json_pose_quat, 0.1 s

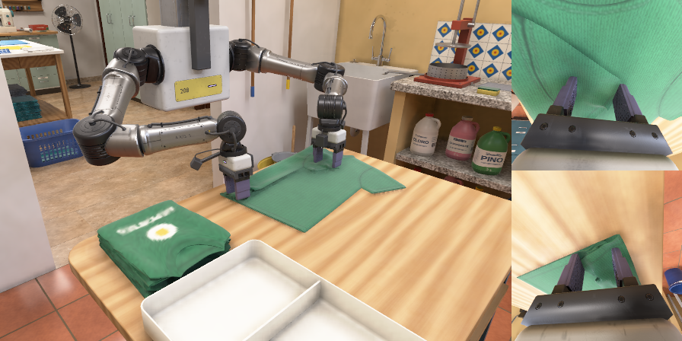R 546 -220 20, 14 0 -99, -96 24 -14, 47. L 581 132 18, 5 0 -100, 100 4 5, 60. Base. Camera 1205 -800 482, -65 64 -42, 69 72 1
{"right": {"position": [0.546, -0.220, 0.020], "rotation": [0.056, -0.613, 0.787, -0.044], "gripper": 0.047}, "left": {"position": [0.581, 0.132, 0.018], "rotation": [0.017, 0.694, 0.719, 0.018], "gripper": 0.060}, "base": [0.000, 0.000, 0.000]}

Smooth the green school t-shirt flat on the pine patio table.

{"right": {"position": [0.535, -0.220, 0.016], "rotation": [0.056, -0.609, 0.790, -0.045]}, "left": {"position": [0.579, 0.132, 0.016], "rotation": [0.020, 0.700, 0.714, 0.019]}}
